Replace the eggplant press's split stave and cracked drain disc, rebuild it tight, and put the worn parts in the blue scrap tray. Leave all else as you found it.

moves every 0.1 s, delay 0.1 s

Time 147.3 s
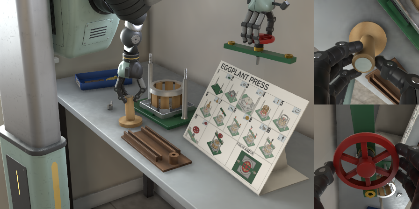C523 R585601638500600500430500429093t500443645i523548646m500554646r477550647e556511570 L475665660496600501597504476028t500520644i523486644m500474647r477487644e451550714

L498484499
L498487500t500490497
hold
Lt500491497i500499500m500516495
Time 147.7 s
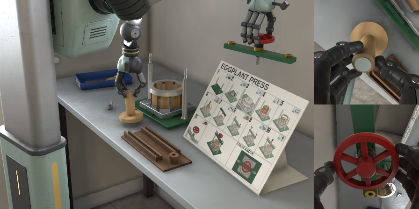C523 R585601638500600500430500429093t500443645i523548646m500554646r477550647e556511570 L475660660496600501597504476028t500520644i523486644m500474647r477487644e450546714

Lt500491498i500499501m500516496r500499501
Lt500492498m500515496
Lr500499500
Lt500493498i500499500m500512497r500499500
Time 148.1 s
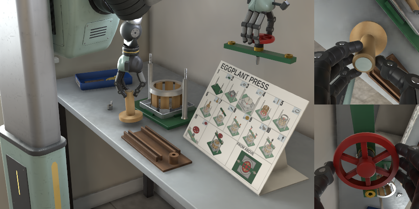C523 R585601638500600500430500429093t500443645i523548646m500554646r477550647e556511570 L475660660496600501597504476029t500521644i523485645m500474647r477486645e450546714

L498499499t500494498m500511497
Lt500495498i500498500r500498500
hold
Lt500495499m500512497
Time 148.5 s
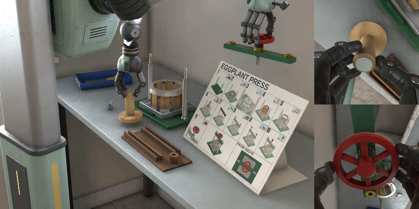C523 R585601638500600500430500429093t500443645i523548646m500554646r477550647e556511570 L475660660496600501597504476029t500521645i523484645m500475647r477485645e450547714

Lt500493498m500513496
L498496500t500490497i500502500m500514496r500502500
L498486500500498500500
L499473500500495500500
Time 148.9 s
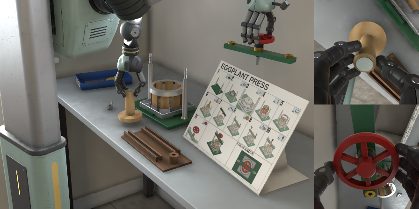C523 R585601638500600500430500429093t500443645i523548646m500554646r477550647e556511570 L475659660496600501597504476029t500522645i523484645m500475647r477485645e450546714

L501461502500493500500t500491497m500513497
L503454504500491500500t500492498i500499500m500512497e487466503
L508452507500490500500t500493498m500511497r500499500e486465501
L513455511500489500500t500494498e486470500
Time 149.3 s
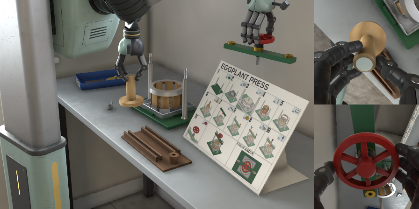C523 R585601638500600500430500429093t500443645i523548646m500554646r477550647e556511570 L477640662496600501599504489029t500521645i523485645m500475647r477486645e444531715

L519463515500488500500t500495498i500499500r500498500
L525471520500488500500t500495499r500498501
L531481524500489500500m500512497
L535490528500489500500t500493498r500500501
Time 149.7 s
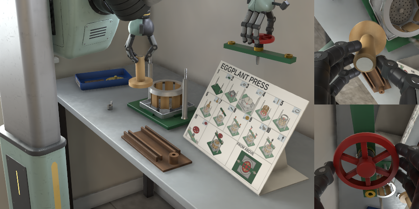C523 R585601638500600500430500429093t500443645i523548646m500554646r477550647e556511570 L489627671496600500600504507029t500522645i523484645m500476647r477484646e441524715

L537497528500489500500r500501500
L537502528500489500500
L531509525500490499500m500510497e516509492
L524514520500492499500t500493498
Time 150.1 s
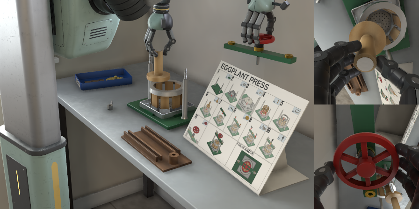C523 R585601638500600500430500429093t500443645i523548646m500554646r477550647e556511570 L505629683495600499597505523029t500522645i523484645m500476647r477485646e446527713

L514515512t500494498
L504514505501498499500
L499507501r500499500
Lm500511497
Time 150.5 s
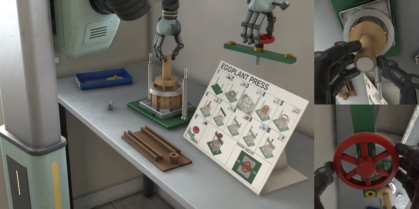C523 R585601639500600500430500429093t500443645i523548646m500554646r477550647e556511570 L509635686495600499596505527029t500523645i523484645m500476647r477485646e449531712

hold
hold
Lt500493498r500501500
L498503500
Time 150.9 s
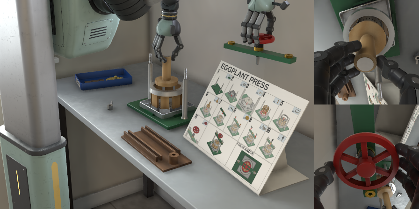C523 R585601638500600500430500429093t500443645i523548646m500554646r477550647e556511570 L509635686496600499596504527029t500523645i523484645m500476647r477484646e449531712

L499512500501500500500
L500520499
L499525499501500501500
L498527500
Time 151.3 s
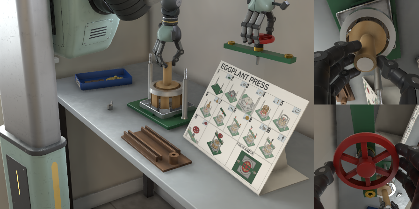C523 R585601638500600500430500429093t500443645i523548646m500554646r477550647e556511570 L510641686495600500596504527029t500523645i523484645m500476647r477485646e451534711

L498527500
L498523500
L498517500
L497512500
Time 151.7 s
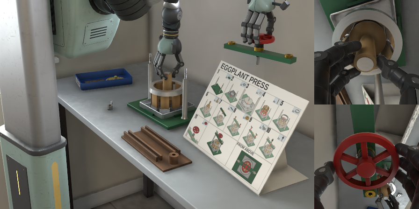C523 R585601639500600500430500429093t500443645i523548646m500554646r477550647e556511570 L510653686494600501596505527029t500523645i523484645m500476647r477485646e454543710

L497510500
L498509499t500494498r500499500
L498509499
L498507500
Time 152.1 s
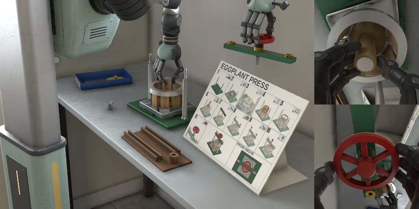C523 R585601638500600500430500429093t500443645i523548646m500554646r477550647e556511570 L510658686494600501596505527029t500523645i523484645m500476647r477484646e455546710

L498503500t500493498
Lr500501500
Lt500493498
hold
L498500500t500496499m500507498
L498499500500501500500t500499500m500501500r500499500
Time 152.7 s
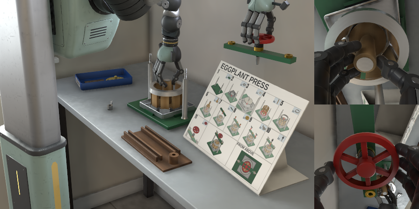C523 R585601638500600500430500429093t500443645i523548646m500554646r477550647e556511570 L510659686495600501596505527029t500522645i523484645m500476647r477485646e455547710

Lt500501500m500499500
Li500499500r500498500
Lt500501500i500498500r500498500
Lt500501500i500498500m500499500r500498500
Lt500505500i500495500m500496500r500495500
Lt500509500i500490501m500493500r500489501
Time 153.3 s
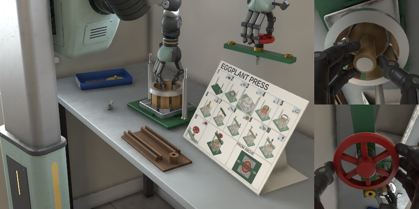C523 R585601638500600500430500429093t500443645i523548646m500554646r477550647e556511570 L510659686494600501596505526033t500524645i523482645m500474648r477483646e455547710

Lt500510500i500487501m500492499r500486501
Lt500509499i500487501m500492499r500487500
L498498500m500496499
L498494500m500499500
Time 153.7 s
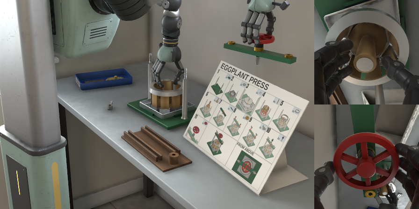C523 R585601638500600500430500429093t500443645i523548646m500554646r477550647e556511570 L510659686494600501596505526050t500533645i523470646m500466647r477470647e455547710

L498488499t500498500i500502500m500502500r500502500
L498481499500501500500t500495500i500505500m500505500r500505500
L496477500m500505500e497485501
L489476501500503499500t500496500i500504500m500505500r500504500e492482504
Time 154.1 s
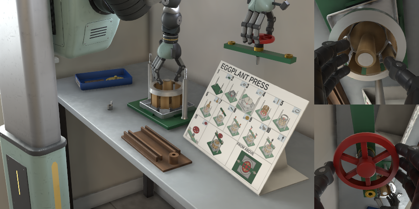C523 R585601638500600500430500429093t500443645i523548646m500554646r477550647e556511570 L510654686495600501597505525049t500533645i523469646m500467647r477469646e454542711

L480478502500505499500t500499500i500501500m500501500r500501500
L467489504500506499500t500493499i500503500m500503500r500503500
L458501506500508499500t500499500i500500501m500501500r500499500
L452511506500509499500t500495499i500503500m500504499r500503500
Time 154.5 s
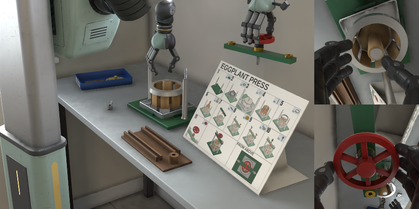C523 R585601638500600500430500429093t500443645i523548646m500554646r477550647e556511570 L502647687496600501598504520043t500530645i523471646m500470647r477471646e447537715

L451517506499510499500t500501501i500500499m500501500r500500501
L451521506499511499500i500500499m500501500
L453522505500511499500i500499500r500499500
L453523505500511499500t500501500e465520517
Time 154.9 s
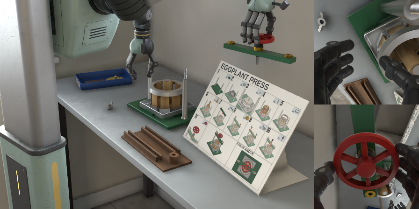C523 R585601639500600500430500429093t500443645i523548646m500554646r477550647e556511570 L480655690498600501600502503040t500529645i523473646m500472647r477472647e430540725

L453524506499511499500e461526516
L455526506499510499500e459530514
L457528506500510499500e460529511
L465530505500508499500e464533506
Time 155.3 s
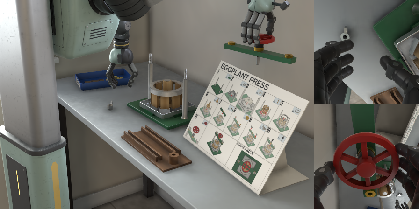C523 R585601638500600500429500429093t500443645i523548646m500554646r477550647e556511570 L461666692500600500599500487040t500530645i523472646m500472647r477472647e412552732

L476528503500506499500e474530502
L487522501500503500500e489520500
L495515500500501500500e500510499
L499507499
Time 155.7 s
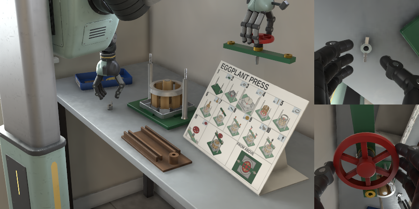C523 R585601639500600500430500429093t500443645i523548646m500554646r477550647e556511570 L452676694500600500598500479040t500530645i523472646m500472647r477472647e405561732

hold
hold
hold
hold
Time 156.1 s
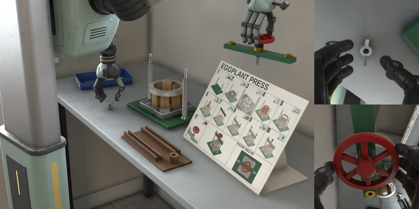C523 R585601639500600500430500429093t500443645i523548646m500554646r477550647e556511570 L452678694500600500598500479040t500530645i523472646m500472647r477472647e405562732

hold
hold
L499508500
L499516500
L498517500
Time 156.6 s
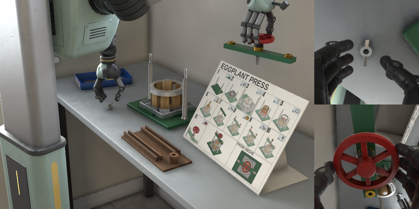C523 R585601639500600500430500429093t500443645i523548646m500554646r477550647e556511570 L452680694500600500598500479040t500530645i523472646m500472647r477472647e405562732

L498513500t500498500i500501500m500502500r500502500e499513498
L499510499t500495500i500505500m500505500r500505500
L499507499t500491500i500508500m500508500r500508500
L499503499t500489500i500511500m500510500r500510500
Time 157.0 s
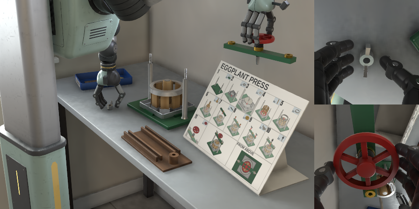C523 R585601639500600500430500429093t500443645i523548646m500554646r477550647e556511570 L452686694500600500598500479037t500528645i523473646m500474647r477474647e406568731

Lt500488500i500511500m500511500r500511500
Lt500497499i500501500m500502500r500502500
Lt500492496i500503498m500504498r500504498
L498499500500499500500t500485493i500506497m500509496r500506497
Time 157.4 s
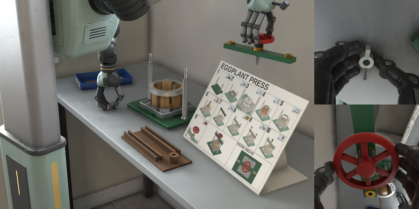C523 R585601639500600500430500429093t500443645i523548646m500554646r477550647e556511570 L452687694500600500598500479019t500519645i523484647m500482647r477484647e406568731

Lt500481492i500509497m500512496r500509497
Lt500485493m500513495r500506498
L499499499t500485494i500506498m500517494r500507498
Li500506498
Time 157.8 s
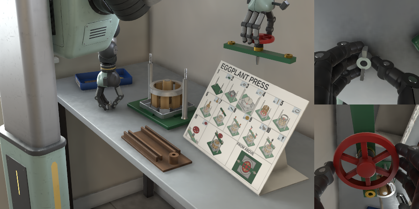C523 R585601639500600500430500429093t500443645i523548646m500554646r477550647e556511570 L452687694500600500598500480016t500514643i523488645m500481647r477487645e406568731

Lt500487495i500505499m500516495r500506498
Lt500491497i500502500m500513496r500503499
hold
L499497499t500490496i500502499
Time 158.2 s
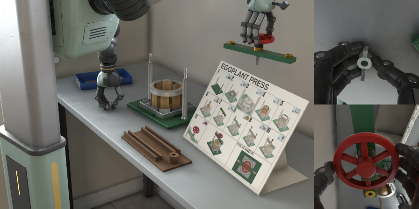C523 R585601639500600500430500429093t500443645i523548646m500554646r477550647e556511570 L452687694500600500598500480016t500515644i523488645m500481647r477488645e406568731

L499493499t500489496i500503499m500513496r500504499
L499488500
L498484500
L498486500
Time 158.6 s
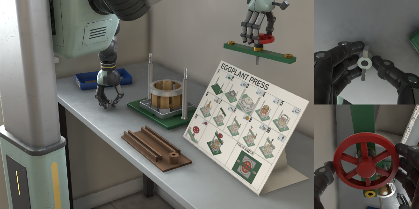C523 R585601639500600500430500429093t500443645i523548646m500554646r477550647e556511570 L452685694500600500598500480016t500515644i523488645m500482647r477488645e405567731

hold
Lt500487495i500504498m500514495r500505498
Lt500485494i500505498m500515495r500506498
L498499499t500484493i500506498m500516494r500507497
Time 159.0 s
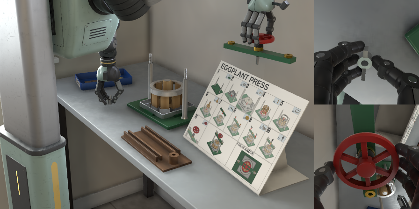C523 R585601639500600500430500429093t500443645i523548646m500554646r477550647e556511570 L452681694500600500598500480016t500515644i523489645m500482647r477488645e404565732

R493495505 L501494502500499500500t500483493m500517494
R485496515 L505486509500496500500i500506498r500508497
R477496525500501500500 L510477516500491500500
R472496532500502500500 L515469522500486499500
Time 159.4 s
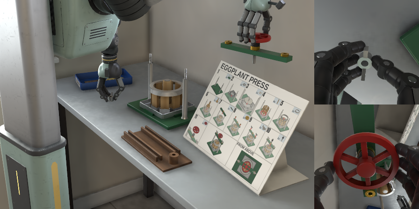C523 R581601643500600500429500429093t500443645i523548646m500554646r477550647e556511573 L454677696500600500599500484016t500515644i523489645m500482647r477489645e404563732

R469496534500502500500 L517464525500483500500
R468497534500502500500 L517463526500481500500
R468497531501502500500 L518462525500480500500e502479501
R467496530501502500500 L519462525500480500500e504479500
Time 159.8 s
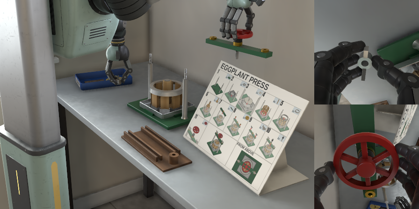C523 R568602658500600500427499431093t500443645i523548646m500554646r477550647e553511584 L462663708500600500599500511016t500515644i523489645m500482647r477489645e402555733

R465496528500502500500 L519461525500479500500e506480499
R463497526500503500500 L518462525500479500500
R462497524501503500500e487499526 L518463525500481500500e511478498
R460497522501502500500e487500525 L518463525500483500500e514474496
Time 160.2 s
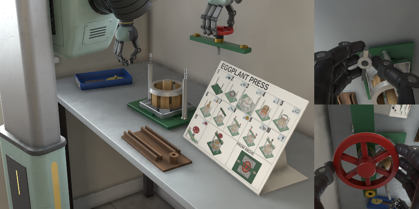C523 R551602672500600500424500435093t500443645i523548646m500554646r477550647e548512598 L471645721500600500590500544016t500515644i523489645m500482647r477489645e404544732

R458496519500502500500e487501524 L517465522500485500500e514475495
R457497515500502500500e486500522 L513472516500489500500e514478495
R456498512501502500500e482493519 L508482511501494500500e511484495
R456498510501503500500e482492518 L503491504501498500500
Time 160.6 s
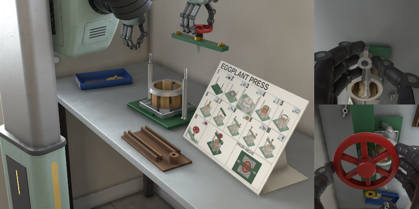C523 R535603679500600500422500437093t500443645i523548646m500554646r477550647e544512605 L477634729500600500582500558016t500515644i523489645m500482647r477489645e407535731

R457500508e485499519
R457505508500502500500e487505521
R461514507500502500500e488511522
R468523505e491516521
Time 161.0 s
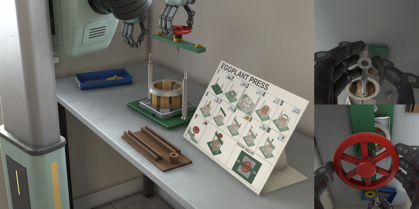C523 R514607684500600500420500440093t500444645i523548646m500554646r477550647e536512615 L478633730500600500581500558016t500515644i523489645m500482647r477489645e408533730

R480525502500501501500e495517517
R490520500e498514511
R497512498501501500500e500509506
Re500504503
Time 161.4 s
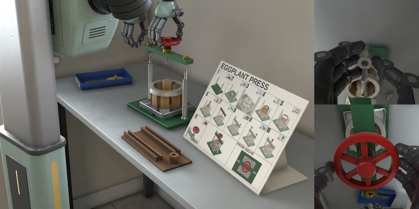C523 R509617686500600499419499441093t500443645i523548646m500554646r477550647e535517620 L478633730500600500581500558016t500515644i523489645m500482647r477489645e408533730

hold
hold
hold
hold
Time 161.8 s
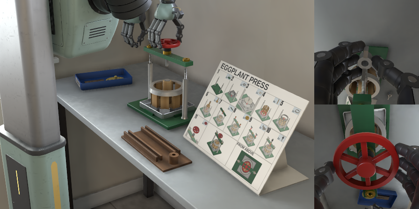C523 R509618686500600500419500442093t500443645i523548646m500554646r477550647e536518620 L478633730500600500581500558016t500515644i523489645m500482647r477489645e408533730

hold
R501496498 L501498497
L501498497
hold
